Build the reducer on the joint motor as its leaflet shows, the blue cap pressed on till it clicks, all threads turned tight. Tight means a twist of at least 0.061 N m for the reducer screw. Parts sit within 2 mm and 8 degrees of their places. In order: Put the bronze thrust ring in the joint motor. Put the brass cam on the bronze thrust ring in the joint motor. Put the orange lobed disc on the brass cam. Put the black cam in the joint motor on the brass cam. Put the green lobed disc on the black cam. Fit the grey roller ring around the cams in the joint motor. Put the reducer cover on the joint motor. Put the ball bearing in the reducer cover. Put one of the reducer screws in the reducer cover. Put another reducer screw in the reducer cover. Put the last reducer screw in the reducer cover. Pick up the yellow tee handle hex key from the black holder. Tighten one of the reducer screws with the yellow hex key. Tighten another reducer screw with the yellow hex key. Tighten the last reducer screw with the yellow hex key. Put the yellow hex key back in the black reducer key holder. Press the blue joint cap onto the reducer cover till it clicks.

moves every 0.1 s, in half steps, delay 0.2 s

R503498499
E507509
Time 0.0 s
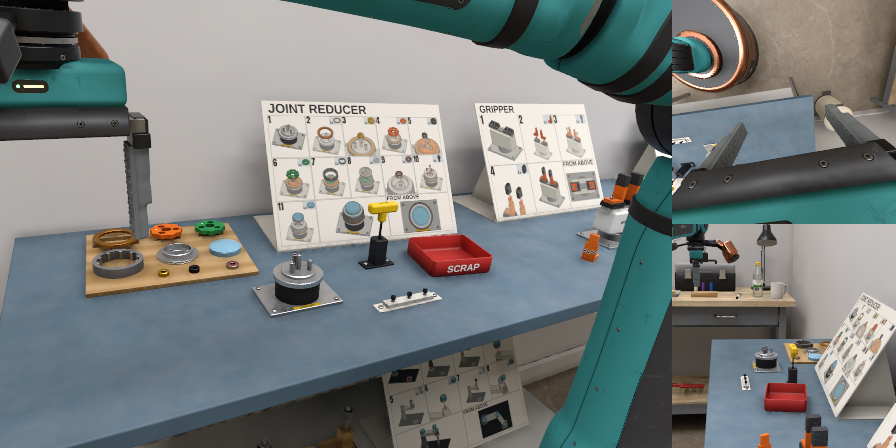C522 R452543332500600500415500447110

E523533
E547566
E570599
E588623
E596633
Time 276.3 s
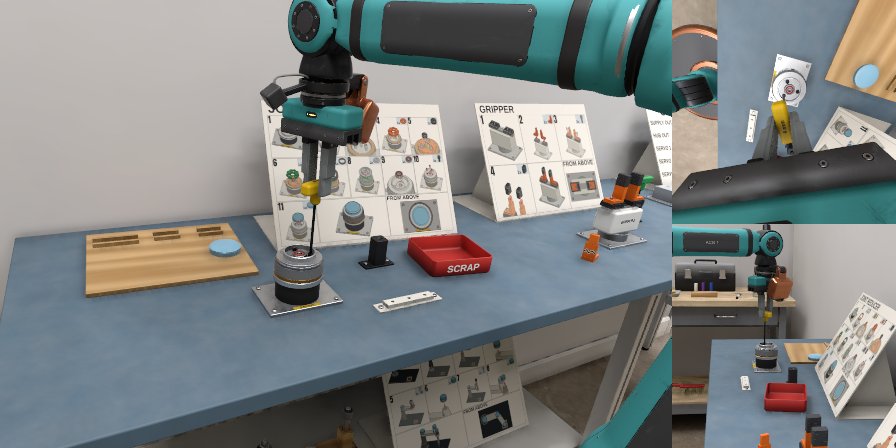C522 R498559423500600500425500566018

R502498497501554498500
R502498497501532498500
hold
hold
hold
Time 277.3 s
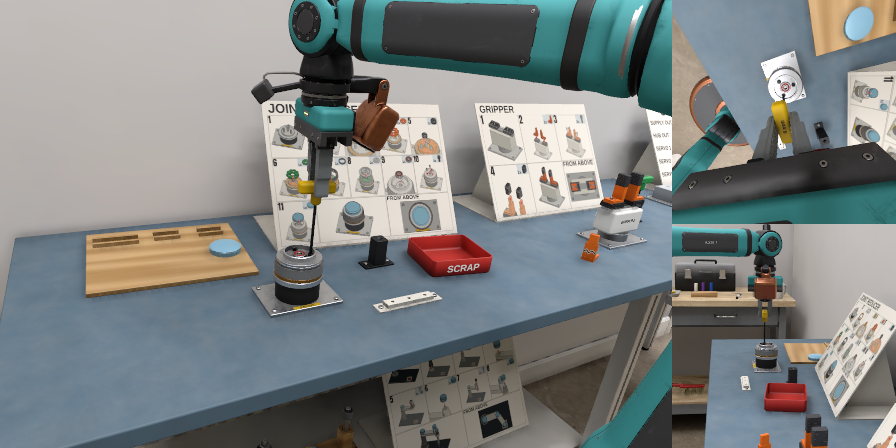C522 R499559423500600500471500596018

R503498496500568500500
R502498496500552500500
R502498498500532500500
R502498498
hold
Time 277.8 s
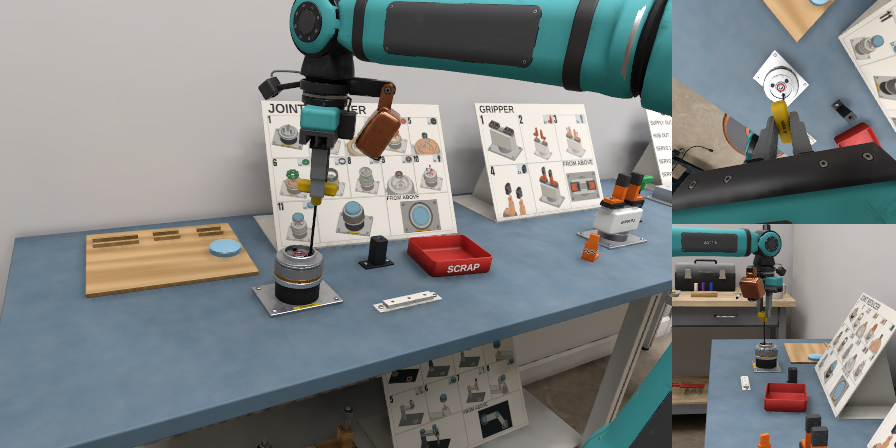C522 R499559422500600500516500599018

hold
hold
R502498498500526500500
R501498496500550500500
R501498496500558500500
R501498496500550500500
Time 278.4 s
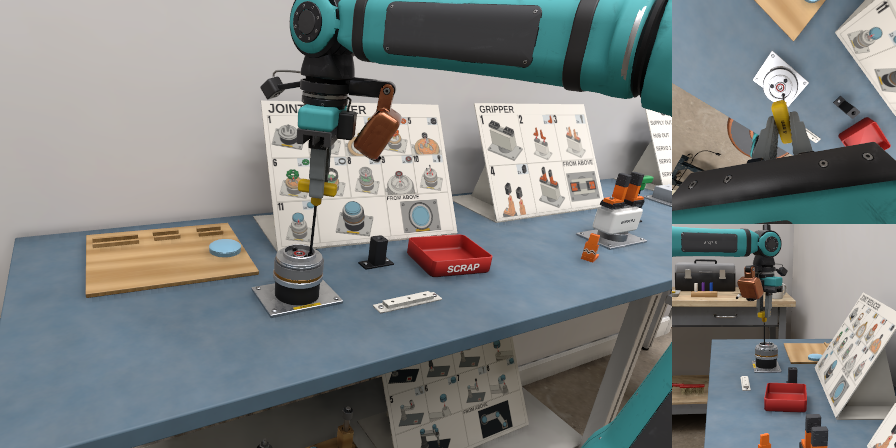C522 R499559422500600500526500597017

R501498497500532500500
hold
hold
hold
hold
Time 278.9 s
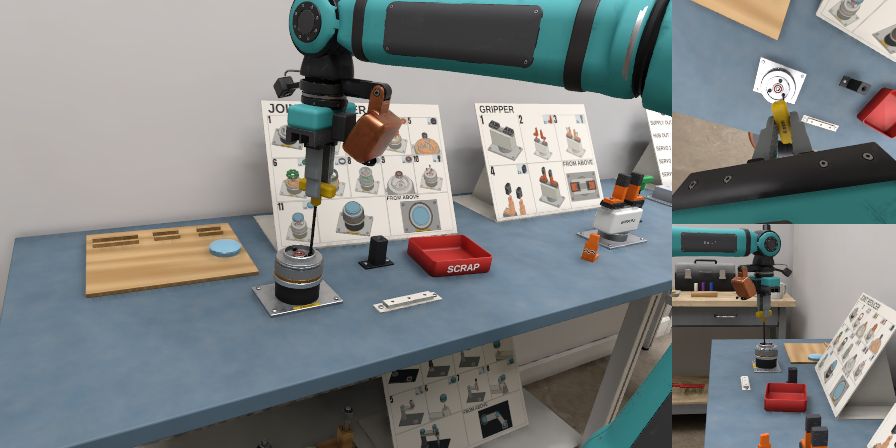C522 R499559422500600500551500586017

R502498499500484500490
R502498499500468500500
R502496499500468500500
R502494499500480500500
R502488499500490500500
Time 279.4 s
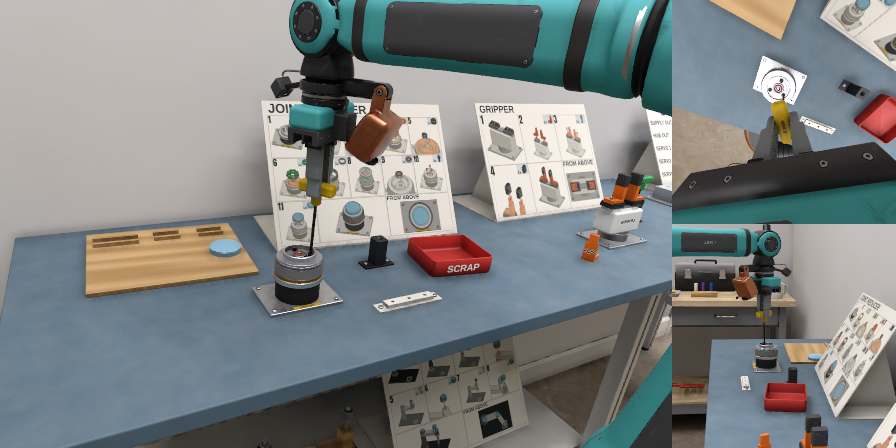C522 R499559422500600500540500592017

R502482499500490500500
R502484499500470500500
R503490501500448500500
R501496502500430500500
R501498504500424500500
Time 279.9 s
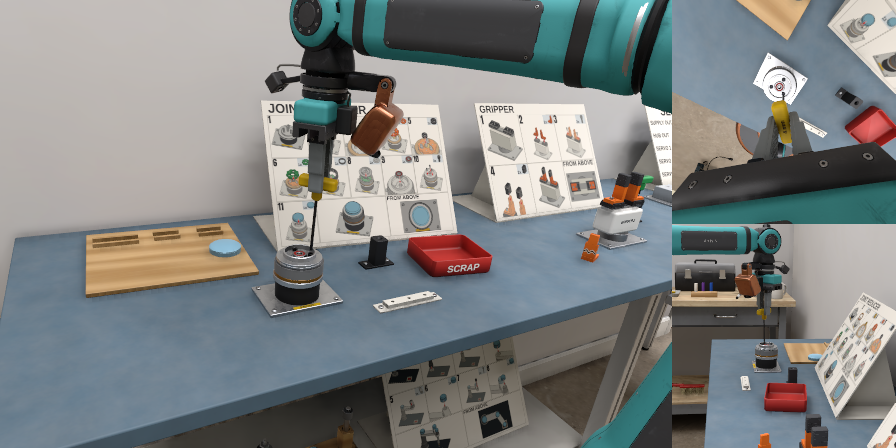C522 R499557422500600500523500597017

R500498502500424500500
R502500502500424500500
R502500502500424500500
R502500502500422500500
R499498502500422500500
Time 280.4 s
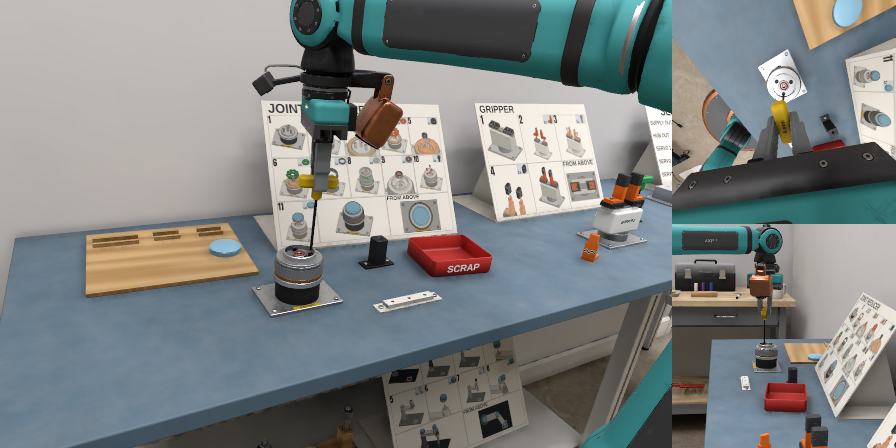C522 R499557423500600500468500595017

R499498502500422500500
R499498502502422501500
R500500500502422501500
R499500499500422500500
R499500498500422500500
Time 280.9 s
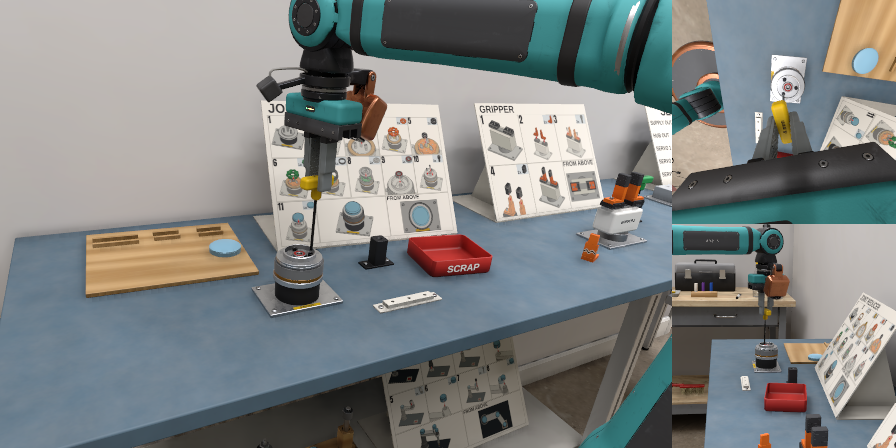C522 R499557423500600500421500562017

R497498499500424500500
R500498500500424500500
R499498498500422500500
R500500498500426500500
R500500498500448500500
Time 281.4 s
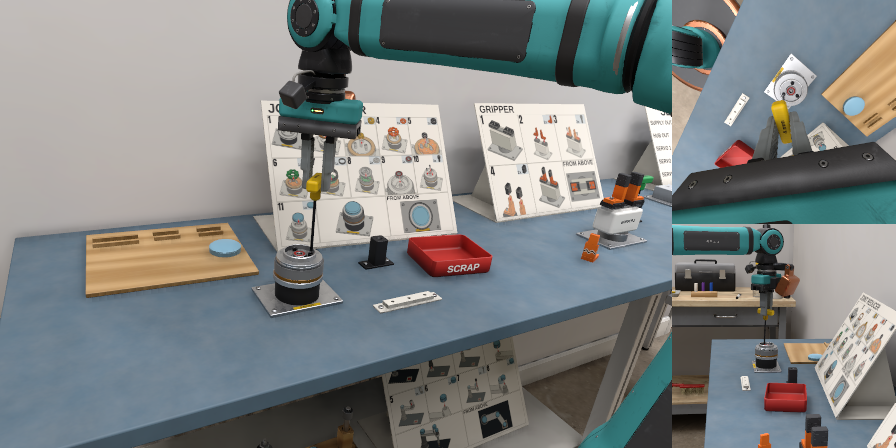C522 R498557424500600500400500509017

hold
hold
R500496498500498502500
hold
hold
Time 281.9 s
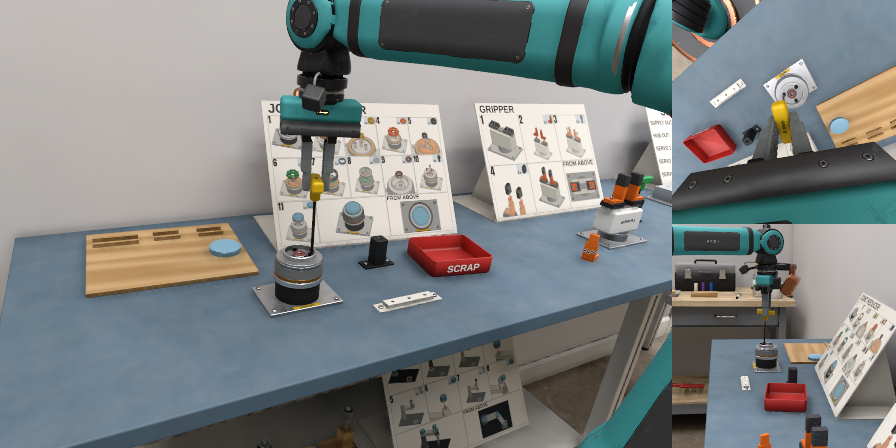C522 R498558423500600500401500486017

R502498498
R502500500
R502504500
R500506498
R500506498
R502502498500510500500
